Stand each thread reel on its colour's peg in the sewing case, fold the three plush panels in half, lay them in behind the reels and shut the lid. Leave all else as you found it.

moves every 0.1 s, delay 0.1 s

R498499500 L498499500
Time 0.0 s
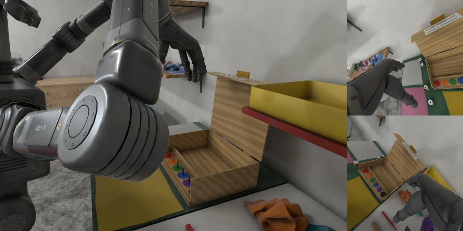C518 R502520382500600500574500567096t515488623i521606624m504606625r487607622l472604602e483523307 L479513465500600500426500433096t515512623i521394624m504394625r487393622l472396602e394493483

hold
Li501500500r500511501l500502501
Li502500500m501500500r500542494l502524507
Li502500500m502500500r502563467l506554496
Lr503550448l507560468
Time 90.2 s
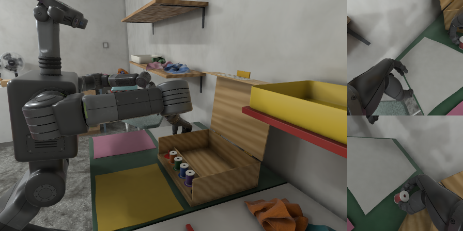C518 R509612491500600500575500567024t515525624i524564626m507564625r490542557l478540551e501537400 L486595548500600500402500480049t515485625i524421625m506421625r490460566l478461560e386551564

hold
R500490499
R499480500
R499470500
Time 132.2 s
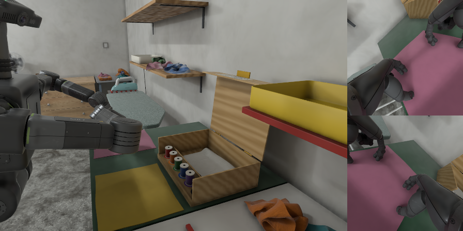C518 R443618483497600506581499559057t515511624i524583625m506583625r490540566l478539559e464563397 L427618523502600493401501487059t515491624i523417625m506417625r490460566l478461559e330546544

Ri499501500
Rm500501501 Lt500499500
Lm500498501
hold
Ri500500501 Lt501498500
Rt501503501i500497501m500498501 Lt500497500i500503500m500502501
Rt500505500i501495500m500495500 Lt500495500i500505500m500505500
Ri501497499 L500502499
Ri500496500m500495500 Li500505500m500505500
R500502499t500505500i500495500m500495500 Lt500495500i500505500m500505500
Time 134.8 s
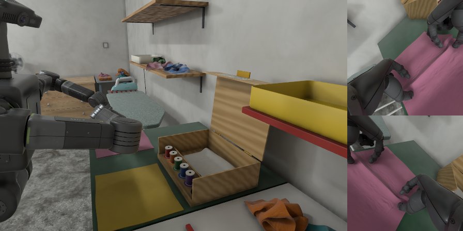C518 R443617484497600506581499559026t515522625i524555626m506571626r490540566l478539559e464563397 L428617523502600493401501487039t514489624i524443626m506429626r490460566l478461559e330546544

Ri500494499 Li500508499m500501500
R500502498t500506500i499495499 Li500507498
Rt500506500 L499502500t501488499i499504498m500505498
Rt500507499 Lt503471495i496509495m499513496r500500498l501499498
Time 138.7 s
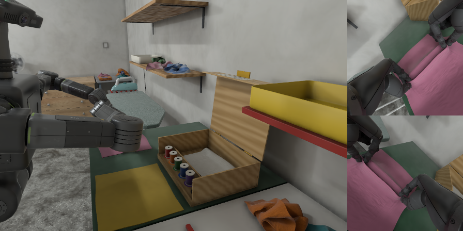C518 R443612484496600506581500559000t514539623i525549625m507558622r490543556l478542551e465562397 L427612523501600493401500486001t517468623i524454624m506452622r490457556l478458551e329545544

R501465498e503480502 L501465498
R502464497e504478501 L502463497
R502464496e503479500 L502463496m500512493
R502465495e503482499 L502465495
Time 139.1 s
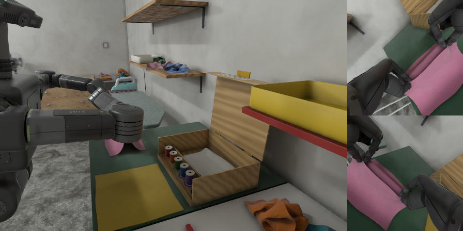C518 R444598483496600506581499559000t514539623i525549625m507558622r490543556l478542551e466554397 L428598523502600493401501486000t517468623i524454624m505452621r490457556l478458551e327544543

R503468494e502483499 L503469494
R504475493 L504475493
R505479491 L506478491
R508484487 L508483486
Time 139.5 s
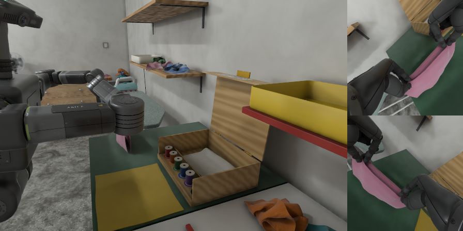C518 R445587481497600506581499559000t514539623i525549625m507558622r490543556l478542551e468548396 L429587521502600493401501487000t517468623i524454624m505452622r490457556l478458551e329543544

R512486481 L511485481
R515487475 L515487475
R517488471 L517489471
R518491469 L518491468
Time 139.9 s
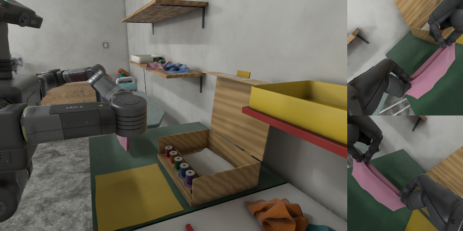C518 R449581474496600506581499559000t514539623i525549625m507558622r490543556l478542551e471545389 L433581514501600493401500486000t517468623i524454624m505452622r490457556l478458551e337543546

R518493468e510496466 L518493468
R517496469 L518495469e537496503
R516497471 L516498471e533496502
R515499472 L515498473
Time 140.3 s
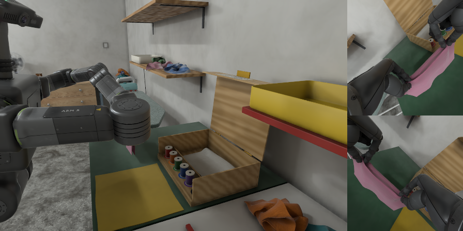C518 R456579462497600506581499559000t514539623i525549625m507558622r490543556l478542551e474544375 L440579502501600493401500486000t517468623i524454624m505452622r490457556l478458551e352543547

R515499472 L515499472
R515499472 L515499472
R515500471 L515499471
R515500471 L514499471
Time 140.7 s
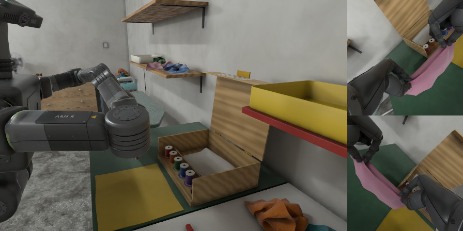C518 R462579450496600506581499559000t514539623i525549625m507558622r490543556l478542551e475545362 L447579489501600493401500486000t517468623i524454624m505452622r490457556l478458551e366543546

R515499471 L515499471
R515499472 L515499472
R514499472 L515499472
R515499472e494499465 L515499472
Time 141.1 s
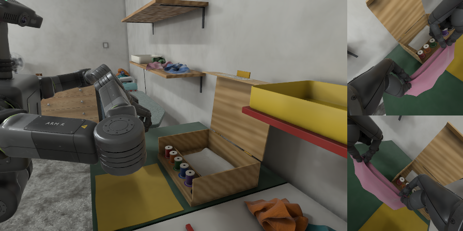C518 R468579438496600506581499559000t514539623i525549625m507558622r490543556l478542551e474547348 L452579478501600493401500486000t517468623i524454624m505452622r490457556l478458551e380543543

R515499472e492498465 L515499472e533496486
R515499472 L515499472e532495485
R515499472 L515498472
R515499472 L515499472
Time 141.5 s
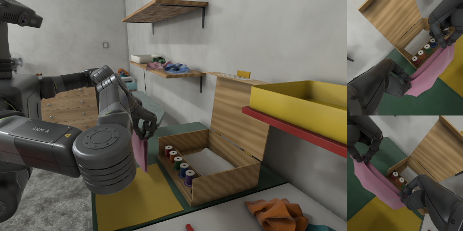C518 R473579428496600506581499559000t514539623i525549625m507558622r490543556l478542551e471547334 L458579468501600493401500486000t517468623i524454624m505452622r490457556l478458551e393542536

R516498473 L515498473
R516499474 L516499474
R517499474 L516499475
R517500474 L517500475
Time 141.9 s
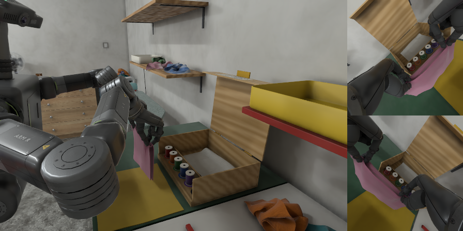C518 R480579416496600506581500559000t514539623i525549625m507558622r490543556l478542551e465547322 L465579455501600493401500487000t517468623i524454624m505452622r490457556l478458551e405541528

R517499475 L517500475
R518500475 L518500475e522497478
R518500477 L517500477e520496478
R514500481 L514499481
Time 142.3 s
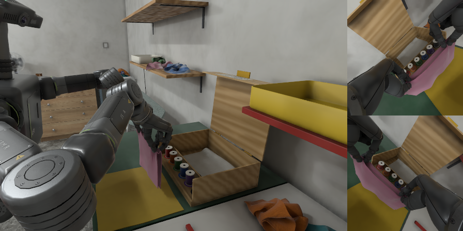C518 R488579405496600506581500559000t514539623i525549625m507558622r490543556l478542551e459548312 L472579445501600494401500487000t517468623i524454624m505452622r490457556l478458551e415541519

R509499487 L509499487
R504498494 L504499494
hold
L499499501
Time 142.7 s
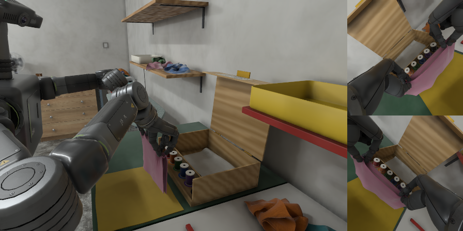C518 R491579400496600506581500559000t514539623i525549625m507558622r490543556l478542551e455547308 L475579440501600494401500486000t517468623i524454624m505452622r490457556l478458551e419540513

hold
hold
hold
hold
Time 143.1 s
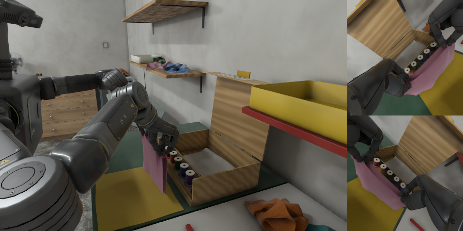C518 R491579400496600506581500559000t514539623i525549625m507558622r490543556l478542551e455547308 L476579440501600493401500486000t517468623i524454624m505452622r490457556l478458551e419540513

hold
R498499502 L498499502
hold
L498499502
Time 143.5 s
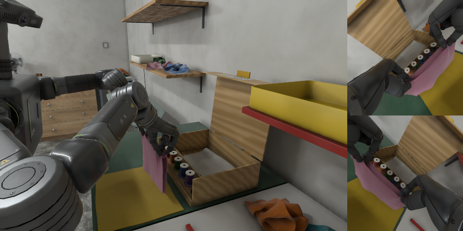C518 R491579400496600506581500559000t514539623i525549625m507558622r490543556l478542551e455547308 L476579440501600493401500486000t517468623i524454624m505452622r490457556l478458551e419540513

hold
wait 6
R504499503 L504499503
R510499506 L510499506
R517500509e508499511 L516500509
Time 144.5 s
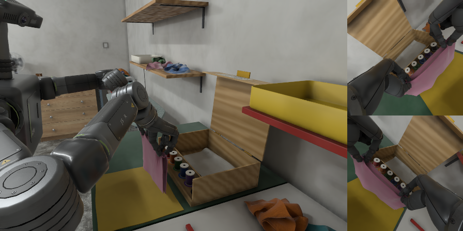C518 R491579401496600506581500559000t514539623i525549625m507558622r490543556l478542551e456548308 L476579441501600493401500487000t517468623i524454624m505452622r490457556l478458551e419540513

R520501510e509499513 L520502510
R521502510500500500500e509500513 L521503511
R521503510 L521503511
R521503510 L521503510
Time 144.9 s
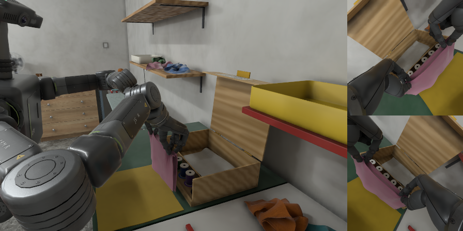C518 R500580404496600506581500559000t514539623i525549625m507558622r490543556l478542551e459548313 L484580444501600493401500487000t517468623i524454624m505452622r490457556l478458551e419541513

R521505510 L521504510
R520507510500500499500 L520506510500500499500
R520507510501500498500 L520507510500500498500e503502496
R520507510 L520508510501500498500
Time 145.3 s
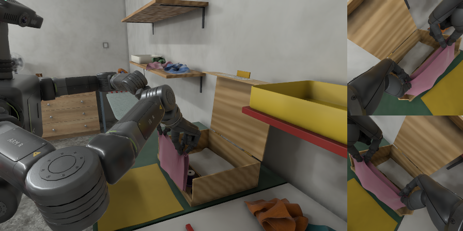C518 R509583408496600506581500559000t514539623i525549625m507558622r490543556l478542551e463549318 L493582448501600493401500487000t517468623i524454624m505452622r490457556l478458551e420543511

R520508510501500498500 L520508510501500498500
R520509510501501497500 L519508510501500497500
R519509510501501497500 L519509510501500497500
R519509509501500496500 L519509510501500497500
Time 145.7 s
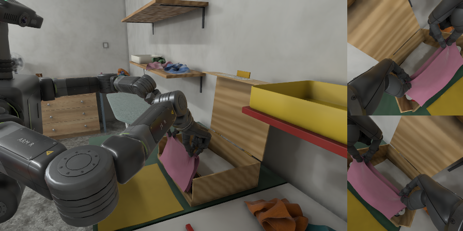C518 R518586411498600507581497559000t514539623i525549625m507558622r490543556l478542551e465551323 L502586451504600494401503487000t517468623i524453624m505452622r490457556l478458551e422545510

R519509509501500496500t507539478 L519510510501500496500
R518510509502500496500 L519510510502500496500
R518510509502500496500 L518510509502499496500
R518511509502500496500t507539477 L518510509502499495500
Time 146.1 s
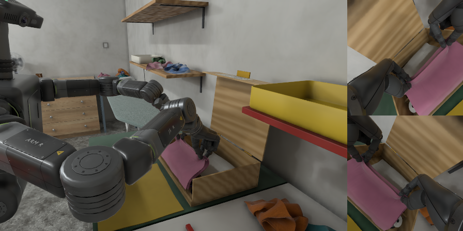C518 R526591415503600508581493559000t514540623i525549625m507559623r490543556l478542551e467554327 L510591455508600496401507487000t517468623i524453625m505452622r490457556l478458551e423548507

R518511509502500495500i491478488e503504511 L517511509501500495500
R517512509502500495500 L517512509502500495500
R517512509502500495500 L517512509502500495500
R517513508502500495500 L517513508502500495500
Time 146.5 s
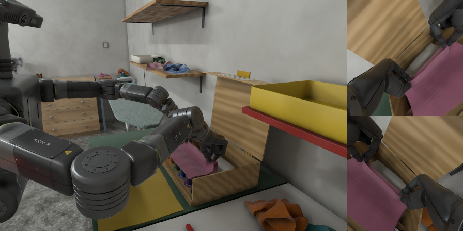C518 R534596418508599511580487559000t514540623i525549625m507559623r490543556l478542551e469556332 L518595458514599498402513487000t517468623i524453625m505452622r490457556l478458551e424551504

R517512508502500494500 L518513509502500495500
R518511509503500494500 L518512509503500494500e505506490
R517511509503500493500 L517512509503500493500
R518511509503500493500 L517510509503500492500
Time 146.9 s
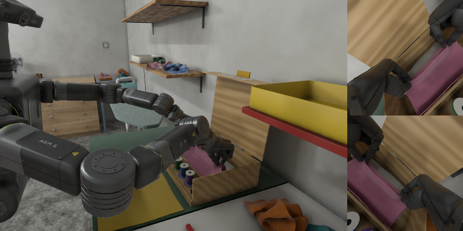C518 R541601421514598513579481558000t514540623i525549625m507559623r490543556l478542551e470560336 L526600460519598501403519487000t517468623i524453625m505452622r490457556l478458551e426554501

R517511509503500492500 L517511508503500492500
R518510509503500492500 L518510509503500492500
R517509509503500493500m499486493 L517509509503500493500
R514507507503501495500 L514506507502500494500
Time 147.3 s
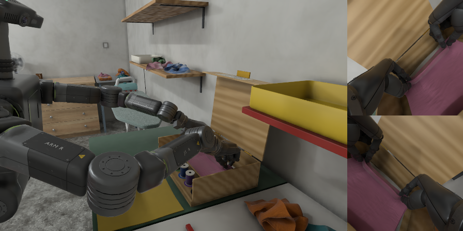C518 R550606424525595517576470557000t514540623i525550626m507559623r490543556l478542551e470564341 L535606464530595505405531489000t517467623i524453625m505452622r490457556l478458551e427558497

R510504505502501496500 L510504506502500496500
R505500502501500497500
hold
L499498500500500499500
